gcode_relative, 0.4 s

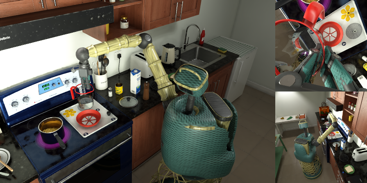R 667 -326 360, 1 5 -100, -26 -96 -5, 9. Base. Camera 574 1023 1224, -16 -81 -57, -98 18 2

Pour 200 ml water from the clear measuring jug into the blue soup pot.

G91 G1 X-1.5 Y-1.9 Z-0.3 A0.0 B0.0 C0.0 S0.0
M100 (base) 4.2 0.0 0.8
